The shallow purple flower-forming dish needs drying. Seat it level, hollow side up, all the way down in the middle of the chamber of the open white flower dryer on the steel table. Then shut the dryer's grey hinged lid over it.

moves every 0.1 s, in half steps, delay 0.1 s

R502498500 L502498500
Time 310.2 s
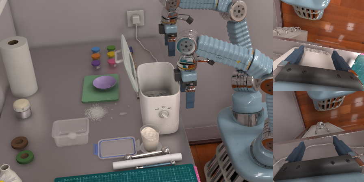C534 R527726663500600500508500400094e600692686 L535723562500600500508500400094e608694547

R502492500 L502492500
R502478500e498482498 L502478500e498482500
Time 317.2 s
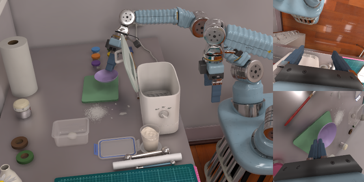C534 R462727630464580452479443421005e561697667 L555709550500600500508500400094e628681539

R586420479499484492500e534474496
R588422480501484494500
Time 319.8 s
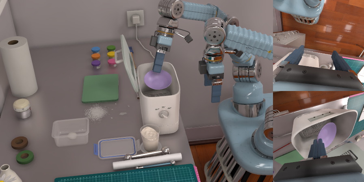C534 R509704578473589464507465407004e581689641 L555709549500600500508500400094e628681539

R500552484520498498500
R503546488516498498500
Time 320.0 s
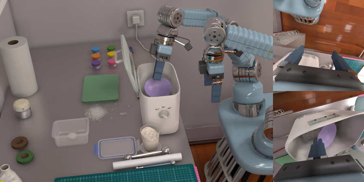C534 R508710576474592471507472404004e579692637 L555709550500600500508500400094e628681539

R503540490512500499500
R501528494
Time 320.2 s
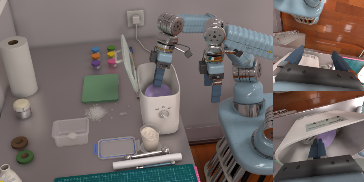C534 R508716574475594477508479403004e579694634 L555709549500600500508500400094e628681539

R502520500504500500500
R502508504
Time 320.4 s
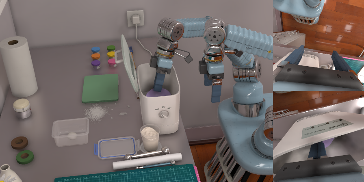C534 R508720573475595480507481402004e579694633 L555709549500600500508500400094e628681539

R502502502500500500510
R502498500498500500508
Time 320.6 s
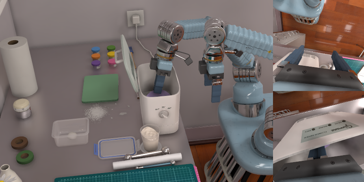C534 R508721573476595481507482402004e580694633 L555709549500600500508500400094e628681539

R502496502
Re503502492
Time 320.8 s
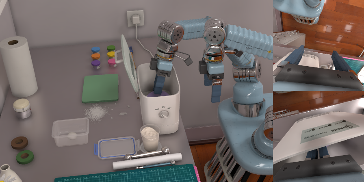C534 R508721573476595481507482402015e580694633 L555709549500600500508500400094e628681539

R500496502500500502503
R502500502502500502500
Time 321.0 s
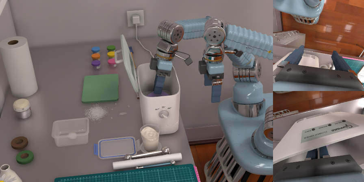C534 R508721573476595480507482402012e580694633 L555709550500600500508500400094e628681539

R501504506504500500504
R501506508506500499500
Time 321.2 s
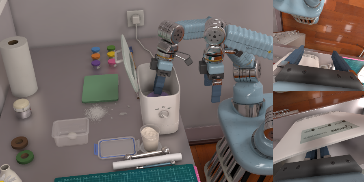C534 R508721573475595481507482402015e581694632 L555709549500600500508500400094e628681539

R501506508506500501504
R501506508504500502500
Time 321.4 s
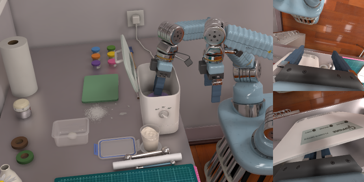C534 R508722574476595483507484401020e580694632 L555709549500600500508500400094e628681539

R501504508
R501500506502500500500
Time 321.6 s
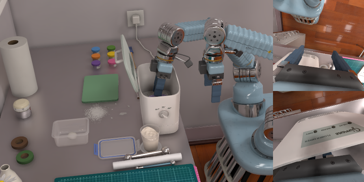C534 R508723574475596485508486401024e581694632 L555709549500600500508500400094e628681539

hold
R502498502
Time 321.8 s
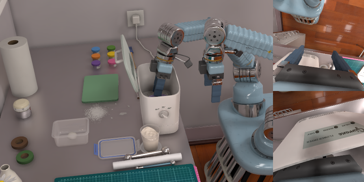C534 R508724575475596485508487401024e581694632 L555709550500600500508500400094e628681539

hold
hold
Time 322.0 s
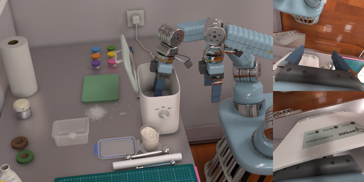C534 R508724575475596486507487401024e581694632 L555709549500600500508500400094e628681539

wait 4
R502498504
hold
hold
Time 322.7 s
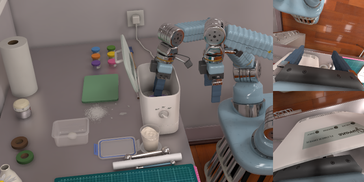C534 R508724575475596486507487401024e581694632 L555709549500600500508500400094e628681539

hold
R504474504494500499500
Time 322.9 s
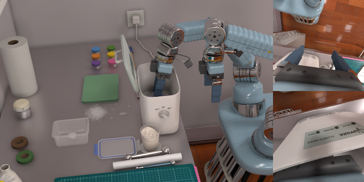C534 R508724575475596486507487401024e581694632 L555709549500600500508500400094e628681539

R505450508488500497500
R503442510479500496500
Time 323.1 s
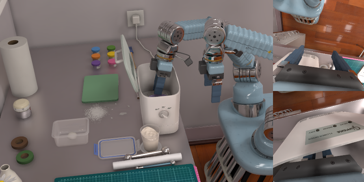C534 R509721575476596483507484402024e581694632 L555709549500600500508500400094e628681539

R499444508471500493500
R497444508465500492500
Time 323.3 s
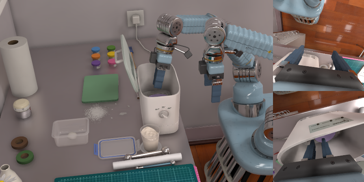C534 R509715576478594475507476403024e580693635 L555709549500600500508500400094e628681539

R491446511465500492500
R492444515465500492500
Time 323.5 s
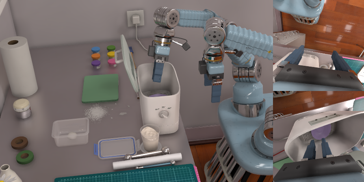C534 R508709577480591463506464407024e579692639 L555709549500600500508500400094e628681539

R490444517463500490500
R488448523463500490500
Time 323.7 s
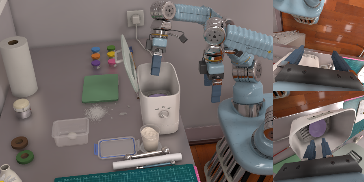C534 R507704578483586452505452413024e577691644 L555709549500600500508500400094e628681539

R487454526463500492503
R487456530463500492500
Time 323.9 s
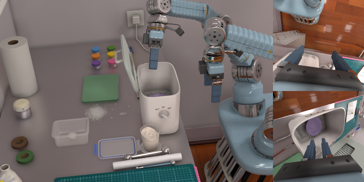C534 R505699581486579440503440420024e576690649 L555709549500600500508500400094e628681539

R486462534463500492500
R482466536463500492500
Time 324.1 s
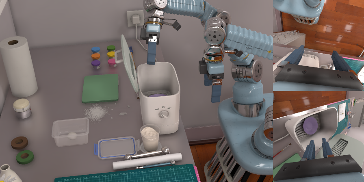C534 R504695584489571430501430429027e575688655 L555709549500600500508500400094e628681539

R480470538463498492505
R476476541463498492500
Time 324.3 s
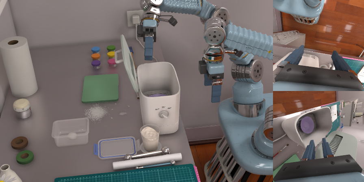C534 R502691588491561421498421439032e575687661 L555709550500600500508500400094e628681539

R472478541463500492500
R470480541463500492500
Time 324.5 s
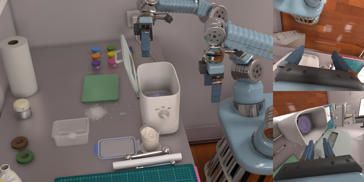C534 R499689592493550413496413451032e574687666 L555709550500600500508500400094e628681539

R466484538465500492500
R459488535465500492500
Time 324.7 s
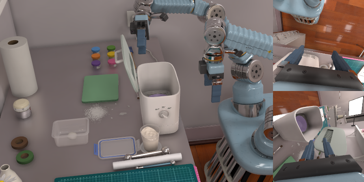C534 R495687596494538408494407463032e573688671 L555709550500600500508500400094e628681539

R455490527463500492500
R448492518463500490500
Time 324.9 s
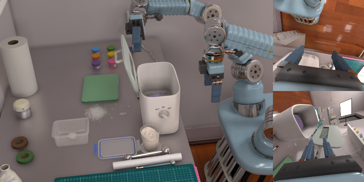C534 R490686600495525403491404475032e570690674 L555709550500600500508500400094e628681539

R444492506463500492500
R445492490463500492500
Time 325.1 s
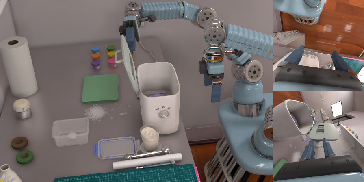C534 R484686601496512401487402488032e565693675 L555709550500600500508500400094e628681539

R449492475463500492500
R461486456463500490500
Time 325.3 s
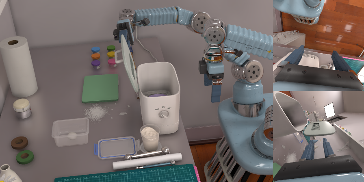C534 R478685600496499400484401502032e560698675 L555709550500600500508500400094e628681539

R476480442463500490500
R488476429463500492500
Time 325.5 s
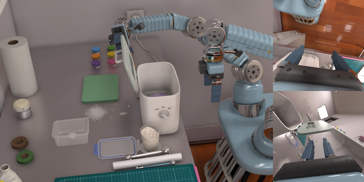C534 R474684594496485401480403515032e555703673 L555709550500600500508500400094e628681539

R496474424465500492500
R502472423469500493500
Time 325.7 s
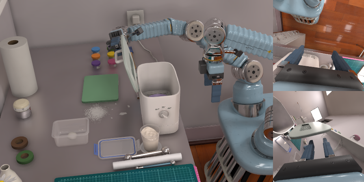C534 R473682587496472404478407528032e552706669 L555709550500600500508500400094e628681539

R505472431475500495500e489520451
R504476447485500496500
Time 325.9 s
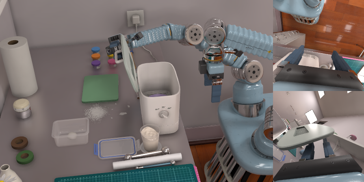C534 R473679578495462407475411538032e550709665 L555709550500600500508500400094e628681539

R502482464494500499500
R502488484
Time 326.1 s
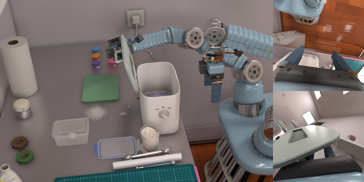C534 R473677573494459409474413541032e549710660 L555709549500600500508500400094e628681539

R503494494498500500500
hold
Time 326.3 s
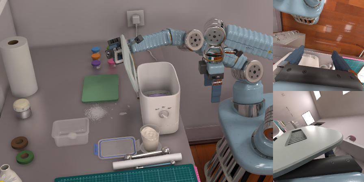C534 R473676571495458409474413542032e549712658 L555709549500600500508500400094e628681539

R502496502
R500496504500500500496
